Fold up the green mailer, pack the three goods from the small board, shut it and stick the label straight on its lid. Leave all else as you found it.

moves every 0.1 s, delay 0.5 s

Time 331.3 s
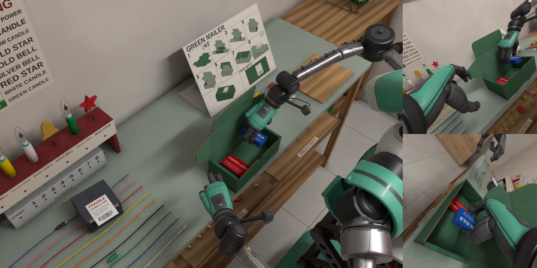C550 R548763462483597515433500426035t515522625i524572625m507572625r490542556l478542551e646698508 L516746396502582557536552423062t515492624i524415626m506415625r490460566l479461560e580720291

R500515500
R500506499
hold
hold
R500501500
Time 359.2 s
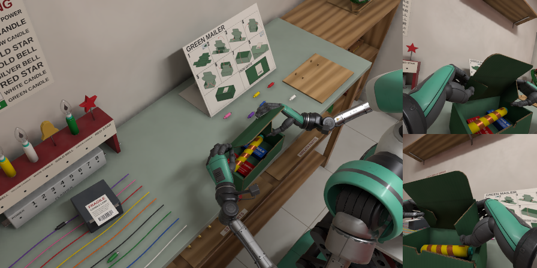C550 R557757471410534472456427552062t515509624i521585625m504585625r488586621l472588609e688743501 L526752438536537586559562448000t516453621i519438624m504439623r487440620l472438609e571758317

R499504501504500504500 L501503499505500506500t499484493m501508497r501502500
R499506501504500504500 L501505500506500507500
R498506501504500504500 L501506500506500508500
R497506501503500505500i501500500 L500507500506500507500t498484493i501522491m501507496r500502499
R497506502503500505500t501501501 L500508501506500507500
L499506501504500505500
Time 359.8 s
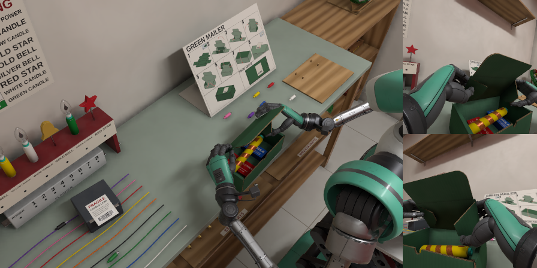C550 R556757471410533472457425551063t515508624i521585625m504585625r488586621l472588609e688743500 L526752437535536586558564450000t515453621i519438624m504439623r487441620l472439609e572759318

R499505502t499502500 L499505502
Rt498503499i499498500m500499500r500496500l500496500
R498504502501500501500t498511499i499493500m500497500r500494500l500494500
Rt499520497i499488499m500494499
Rt498516498i500491499
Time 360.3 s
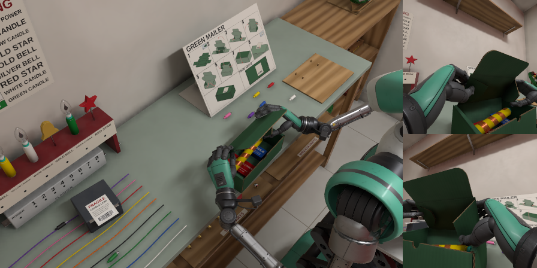C550 R556759472408528474463419546063t517507625i522586625m504585625r488586621l472588609e686745499 L527754437531530590548577458000t517452621i521437625m505440623r488442620l472439609e581767327

Rt498507499i500493500m500493500r500497500l500498500
Ri500493500m500493500r500492500l500492500 Lt495484492m500508496
Rm500494500r500490500l500491500
Rt498499500m500496500r500491500l500491500
Rt498498500i500496500
